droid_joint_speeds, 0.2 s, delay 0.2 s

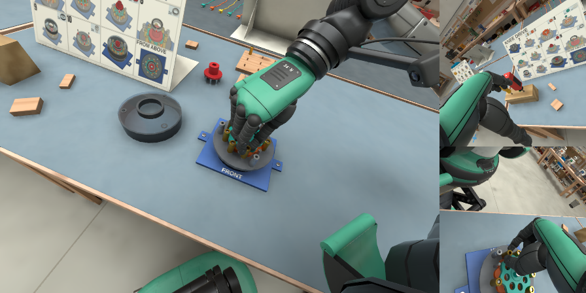R joints 110 89 -70 135 135 -77 -46, 344 -182 872, -7 5 -100, -9 99 6, 2, tips 15 34 124, 16 58 126, 7 45 64, -10 43 57, -22 42 51. L joints 136 64 -62 101 95 -92 21, 530 256 1114, 17 -6 -98, -92 34 -18, 96, tips 15 12 123, 21 -106 124, 4 -106 125, -13 -107 122, -28 -104 102. Torso joints 81. Base. Head -26 35. Camera 234 -39 1086, 47 -36 -80, -41 -90 16

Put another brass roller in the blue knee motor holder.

[0.00, 0.00, 0.00, 0.00, 0.00, 0.00, 0.00, 0.91, 0.000, -0.015, 0.001, -0.005, 0.014, 0.000, 0.000, 0.000, 0.000, 0.000, 0.000, 0.000, 0.000, 0.000, 0.000, 0.00, 0.00, 0.00, 0.00, 0.00, 0.00, 0.00, 0.00, 0.000, 0.000, 0.000, 0.000, 0.000, 0.000, 0.000, 0.000, 0.000, 0.000, 0.000, 0.000, 0.000, 0.000, 0.000, 0.000, 0.000, 0.000, 0.00, 0.00, 0.00]
